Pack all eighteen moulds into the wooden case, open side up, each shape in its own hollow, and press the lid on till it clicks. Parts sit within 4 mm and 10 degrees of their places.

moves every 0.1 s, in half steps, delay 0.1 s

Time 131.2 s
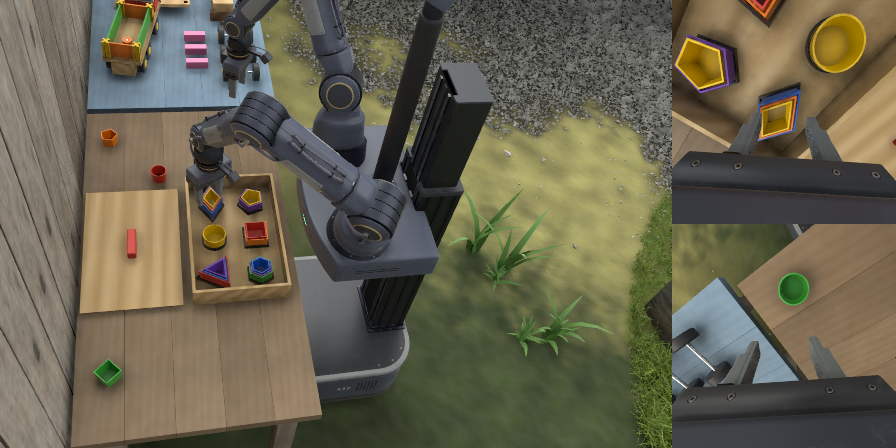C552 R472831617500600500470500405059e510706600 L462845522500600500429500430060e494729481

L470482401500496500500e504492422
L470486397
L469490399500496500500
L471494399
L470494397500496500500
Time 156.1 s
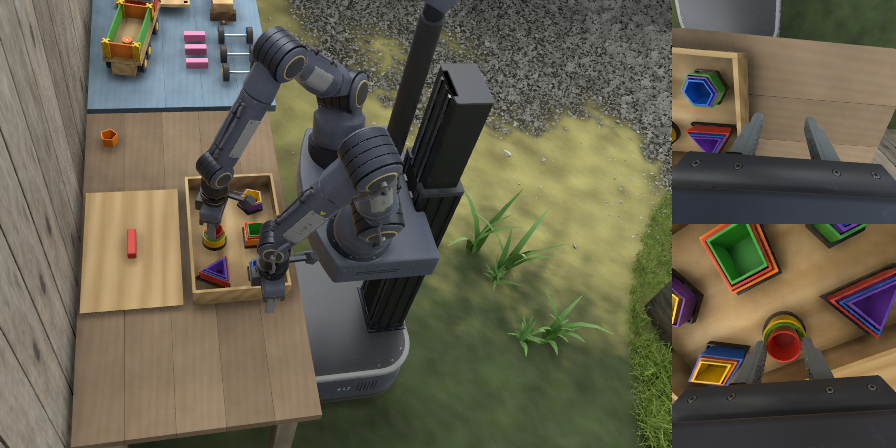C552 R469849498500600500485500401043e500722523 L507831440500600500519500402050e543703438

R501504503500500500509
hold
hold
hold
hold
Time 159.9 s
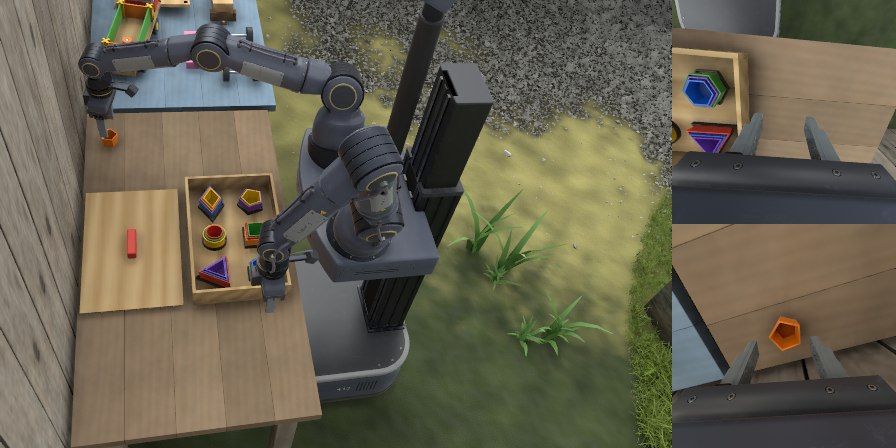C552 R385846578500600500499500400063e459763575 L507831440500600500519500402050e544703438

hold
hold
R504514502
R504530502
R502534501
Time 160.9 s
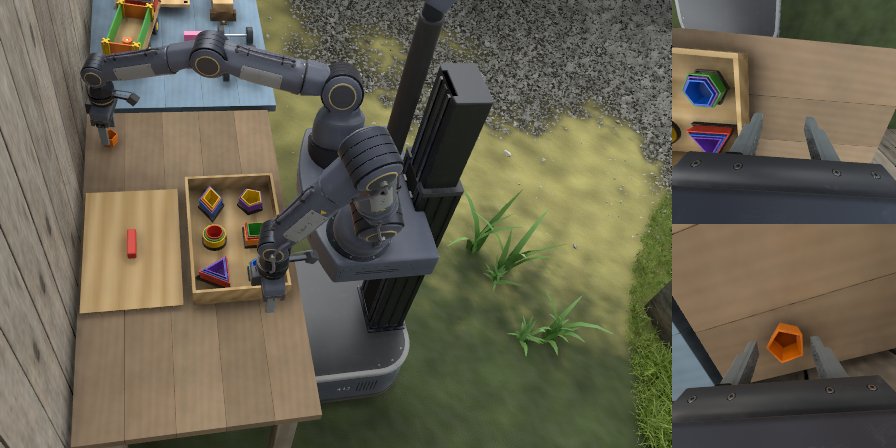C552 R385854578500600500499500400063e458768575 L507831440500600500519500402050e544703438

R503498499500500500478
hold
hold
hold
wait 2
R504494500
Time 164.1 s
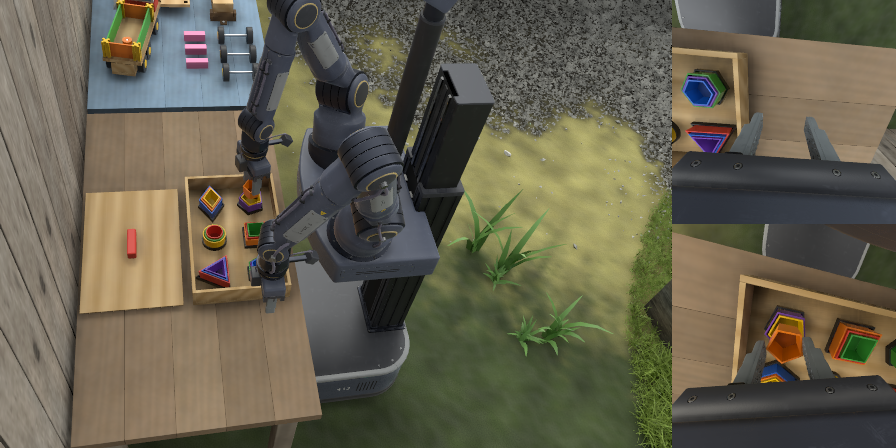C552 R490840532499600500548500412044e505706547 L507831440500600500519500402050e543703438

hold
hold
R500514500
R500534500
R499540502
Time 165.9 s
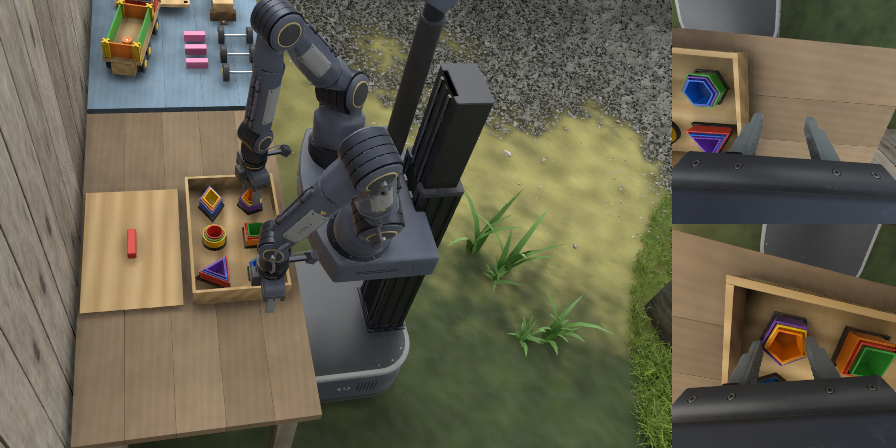C552 R490850532500600500548500412052e498713540 L507831440500600500519500402050e543703438

hold
R491484496500494500494 L507496477
R477468487500488500500 L511496450
R456468472500476500500 L517494428
R437476461500466500500 L519494414
R424482455500462500500 L521494406
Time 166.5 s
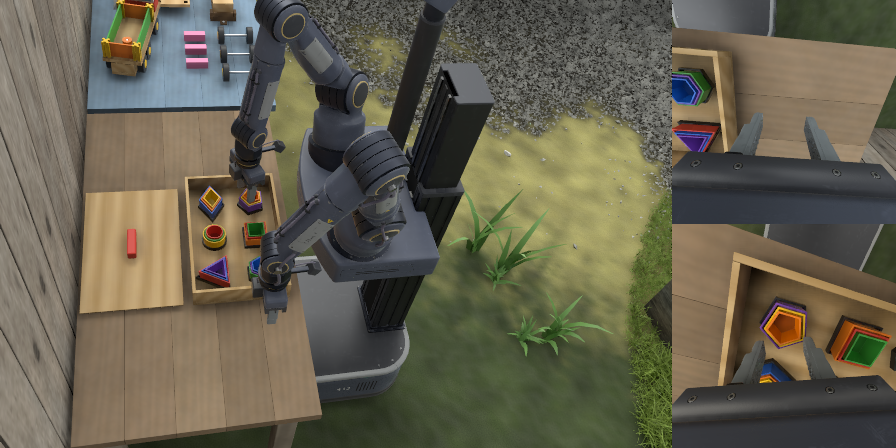C552 R484845529500600500557500418046e499711544 L509831431500600500519500402050e546703436

R424486455500462500500 L519496409
R424490455500462500500 L520498412
R424494455499462502500 L518500420
R425494453499462502500 L515504441
R427496454500462500500 L509506462
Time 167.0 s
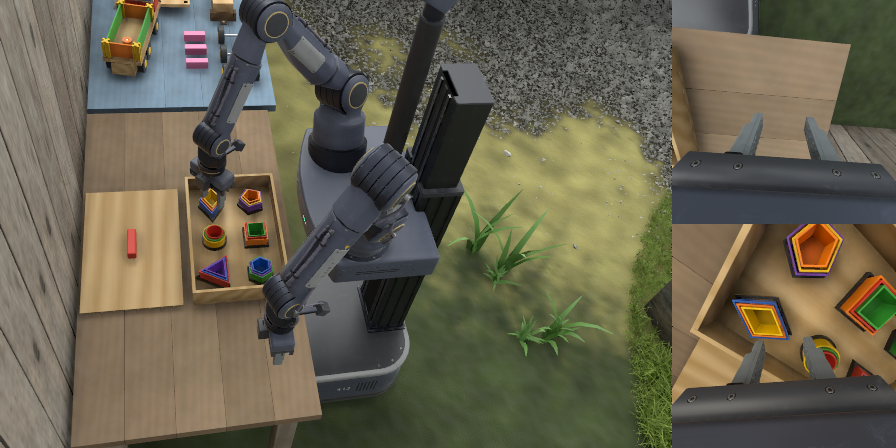C552 R463842516500600500582500443046e490716547 L513830406500600500519500402050e549706430

R426498456500462500500 L504504482
R424498455499460502500 L503500495
R426498456499462502500
R424502455499462502500
R424506455500462500500
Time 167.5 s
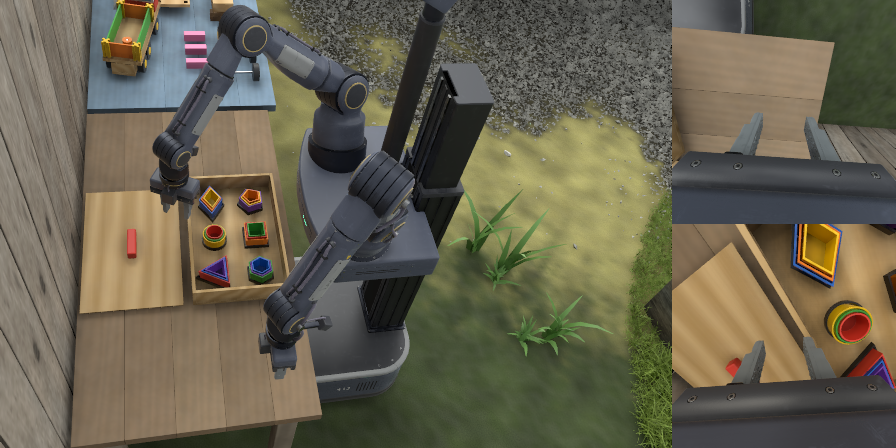C552 R441841502500600500598500479046e478730545 L515831401500600500519500402050e549707428

R425508453498460499500
R429510455497464501500
R433514459499466502500
R447520468499474502500
R465524481499482502500
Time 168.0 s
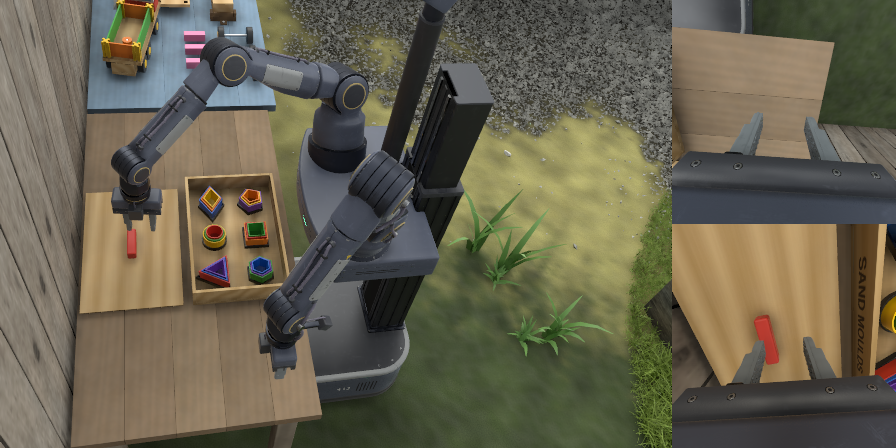C552 R421845490501600500599499514046e469750538 L515831401500600500519500402050e549707428

R484514492
L503498504
hold
hold
hold
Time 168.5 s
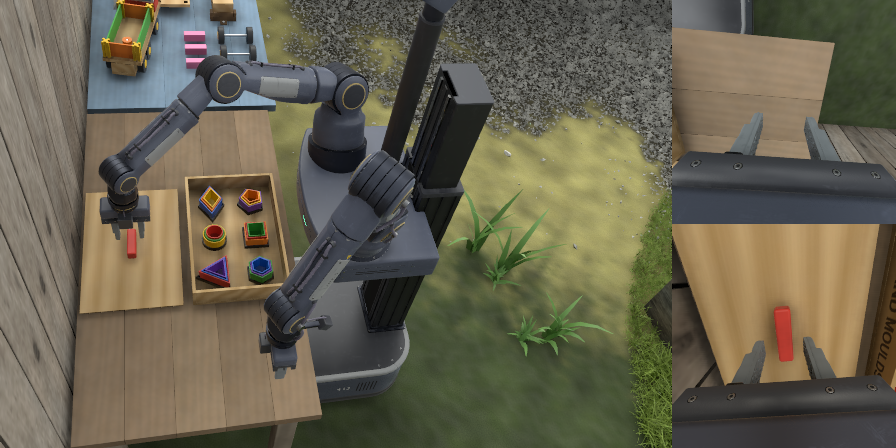C552 R418847488500600500598500519046e469754537 L515831401500600500519500402050e549707428

hold
L500498504
hold
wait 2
R501522503
R501546503
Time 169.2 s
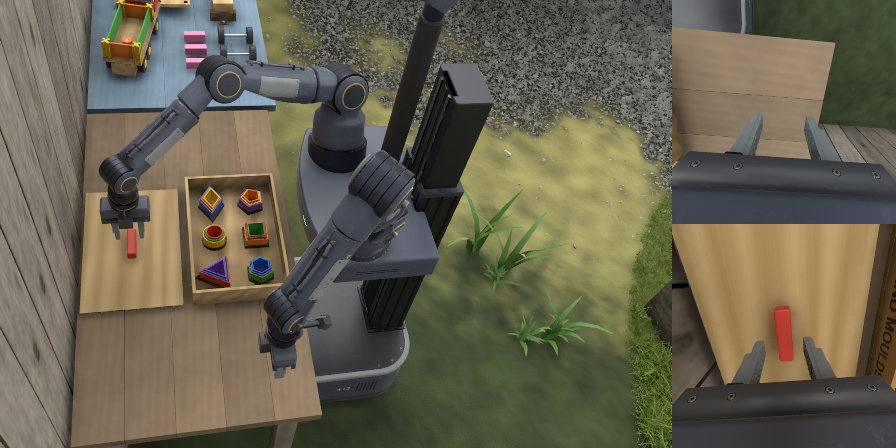C552 R418849488500600500598500519046e468755536 L515831401500600500519500402050e549707428

R503550504 L501498503
R502536501
R501522503
R501514503
hold
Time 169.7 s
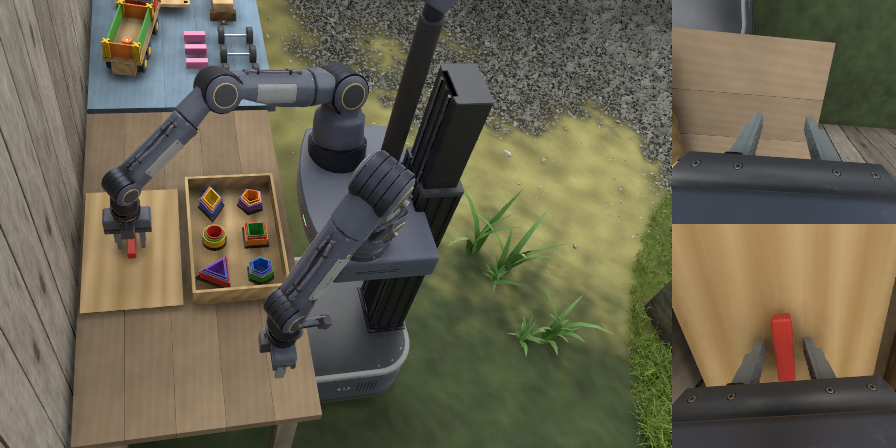C552 R418858488500600500598500519046e467760535 L515831401500600500519500402050e549707428

hold
R501498503500500500467
hold
hold
hold
hold
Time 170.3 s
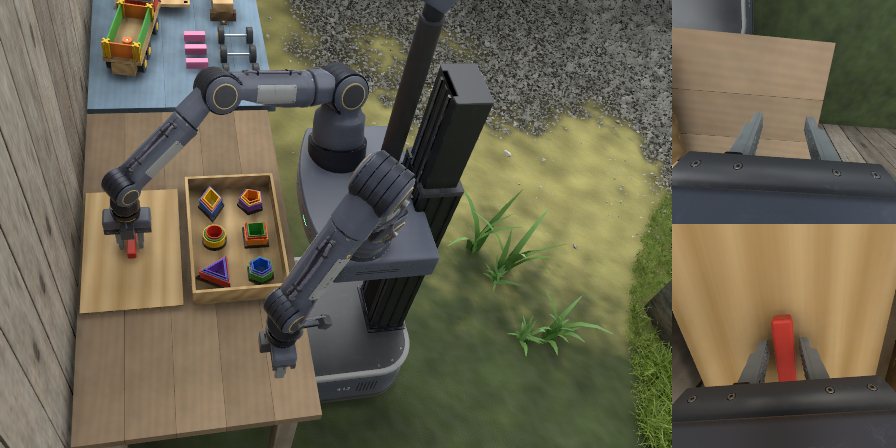C552 R418859488500600500598500519030e467761535 L515831401500600500519500402050e549707428

hold
R502494501
R502472501
R502446501
R504426502
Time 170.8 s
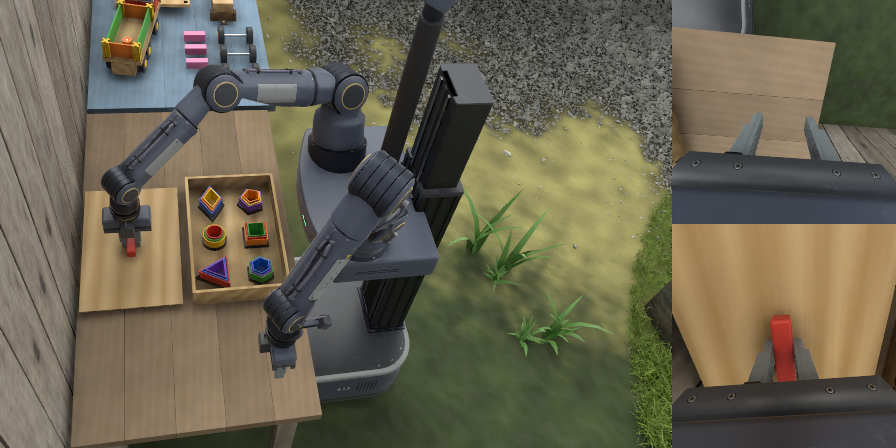C552 R418855488500600500598500519022e468760535 L514831401500600500519500402050e549707428

R509416504
R535422510
R564438515
R589454518
R602466522500498500500
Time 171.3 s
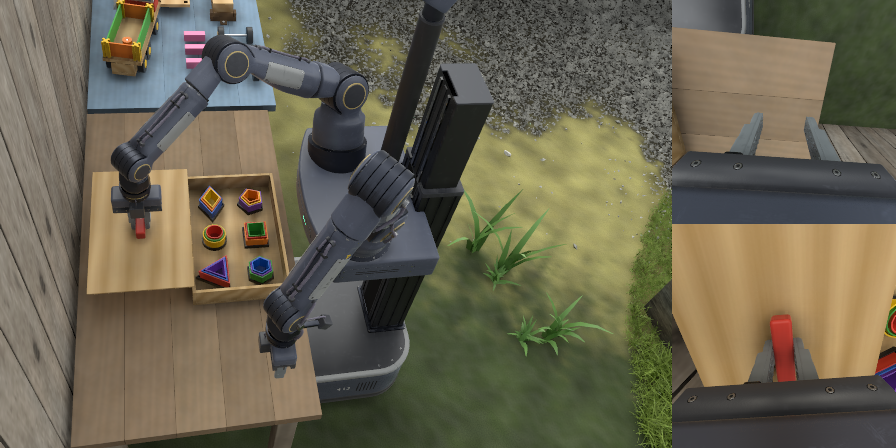C552 R427837490500600500598500519022e472742540 L515831401500600500519500402050e549707428

R608478525
R610486526
R610492524
R610496524
R610502524
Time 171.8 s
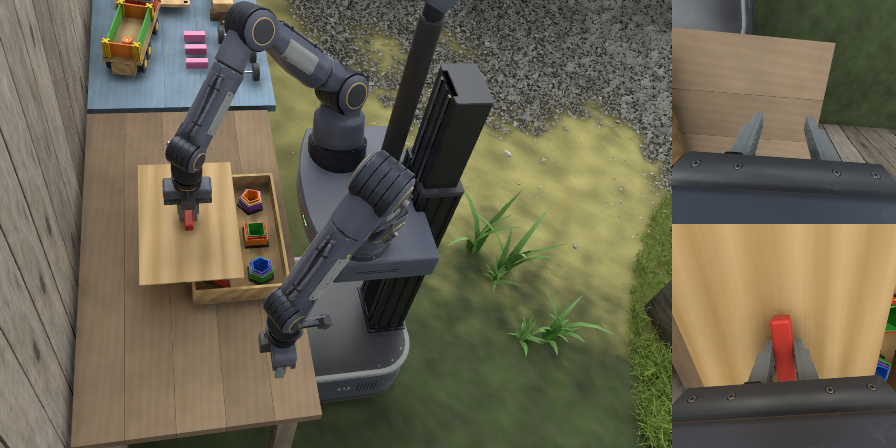C552 R456833496499600500598501519022e484722546 L515831401500600500519500402050e549707428

R606510524
R593518523
R577524519
R548528512
R523528507
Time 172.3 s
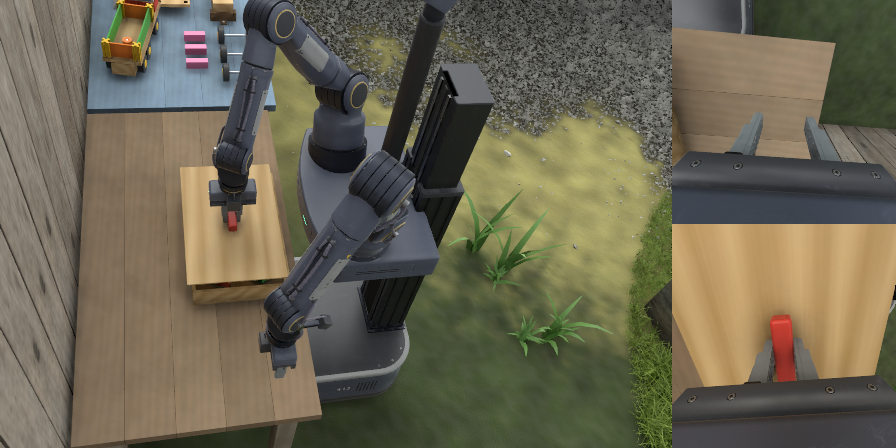C552 R481838501500600500598500519022e494714544 L515831401500600500519500402050e549707428

R507516503
R504504502
hold
hold
R501504503
R501512503
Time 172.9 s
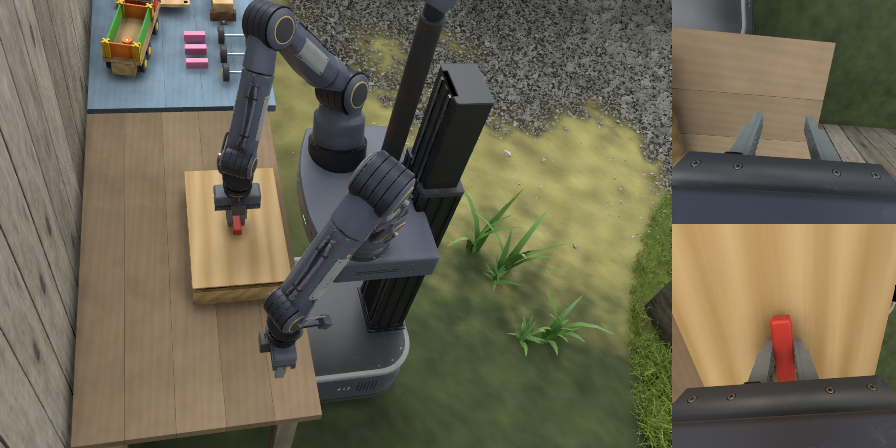C552 R482841501500600500598500519022e494716541 L515831401500600500519500402050e549707428

R501512503
R500510500
R501510503
R501510503
hold
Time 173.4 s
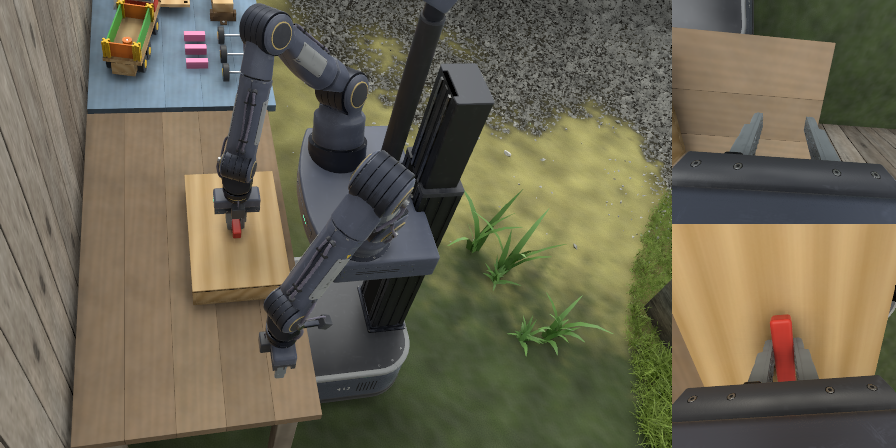C552 R482845501500600500598500519022e492718538 L515831401500600500519500402050e549707428

hold
R501506503
R501512503
R501518503
R501522503
R501524503
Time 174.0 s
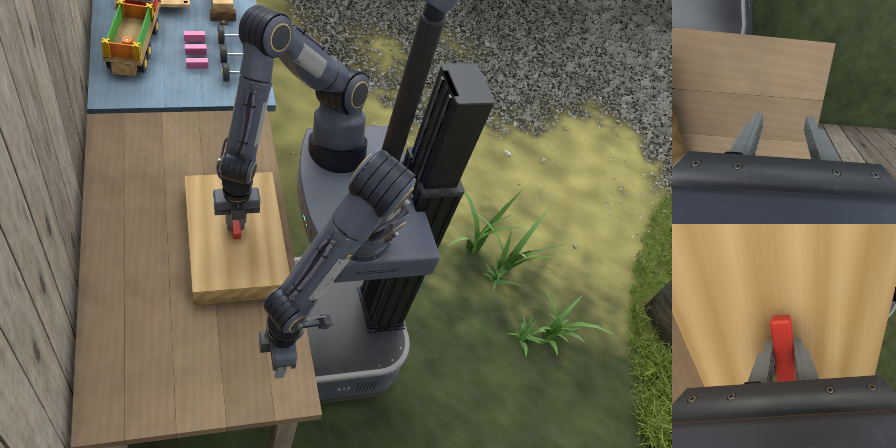C552 R482846501500600500598500519022e492719538 L515831401500600500519500402050e548707428

R501526503
hold
R501524503
R501516503
R501508503
R501500503
R501494503
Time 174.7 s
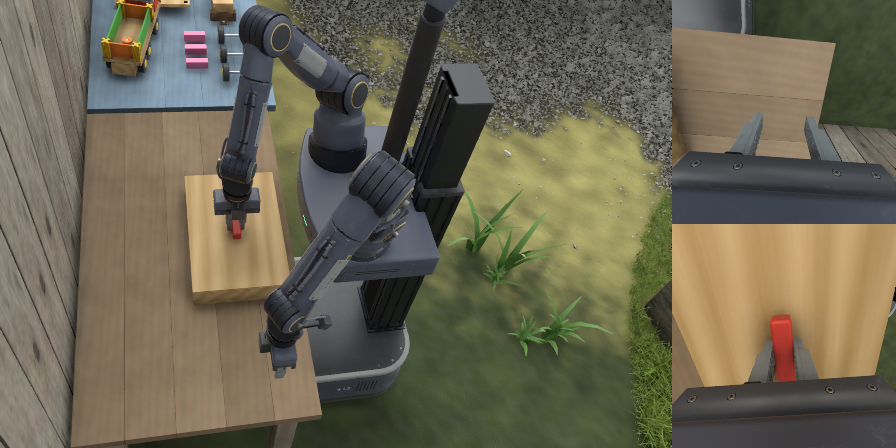C552 R482846501500600500598500519022e492719538 L515831401500600500519500402050e548707428

hold
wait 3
R501496503500500500510
R501496503500500500540
R501478503500500500540e511486510
R501452503500500500540
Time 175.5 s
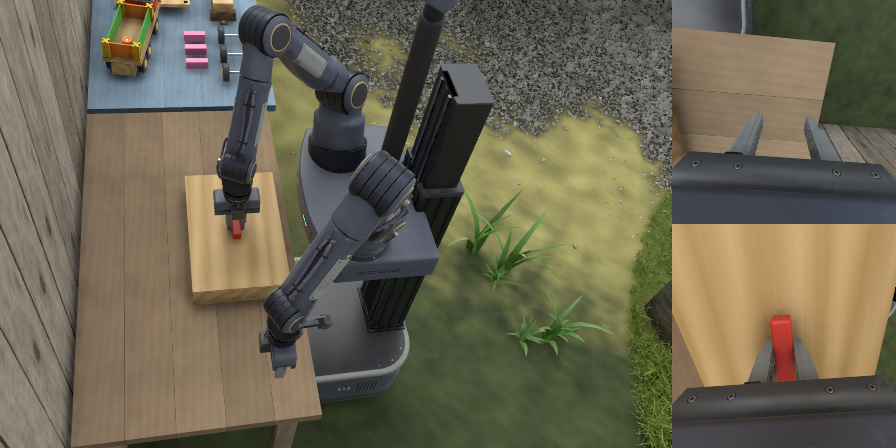C552 R482845501500600500598500519024e493718539 L514831401500600500519500402050e549707428

R502418501499500502540
R503404504500500500540
R502398501500500500540
R501402503500500500540
R501424503500500500529
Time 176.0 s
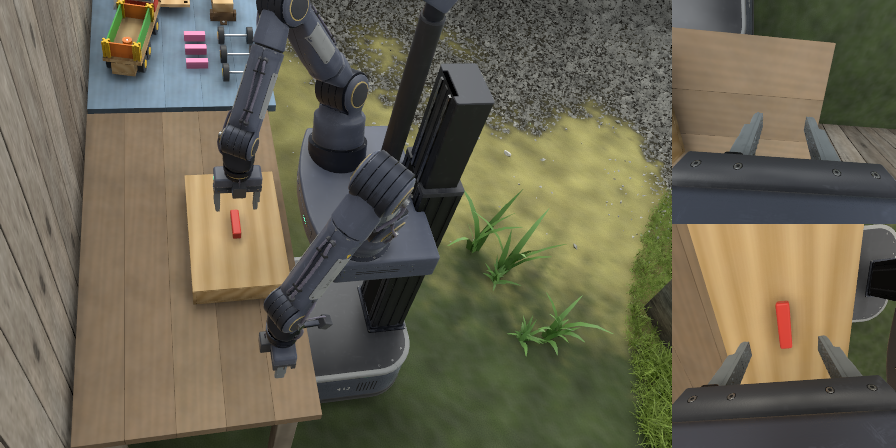C552 R482820501499600500598501519096e502706554 L515831401500600500519500402050e549707428

R502450501
R502476501
hold
hold
hold
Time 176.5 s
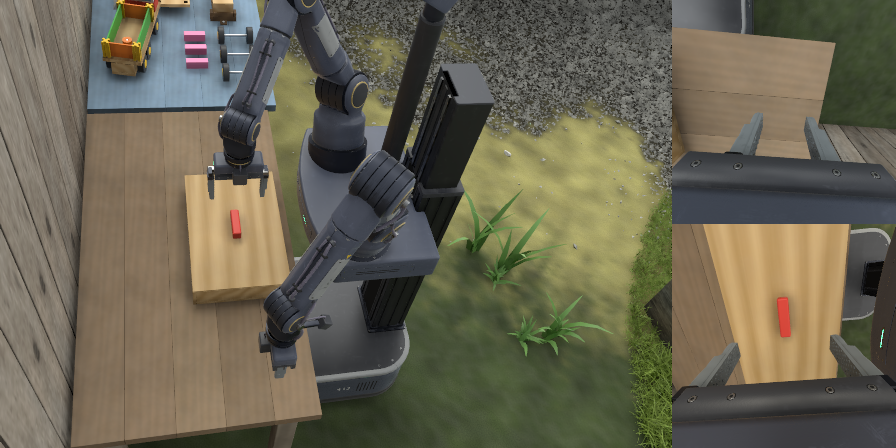C552 R482813501500600500598500519110e504704558 L515831401500600500519500402050e549707428

hold
hold
hold
hold
hold
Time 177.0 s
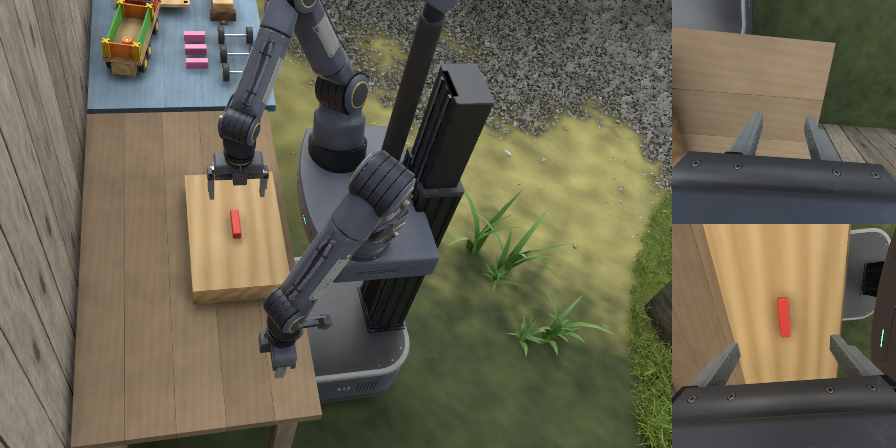C552 R482813501500600500598500519110e504704557 L515831401500600500519500402050e549707428

done
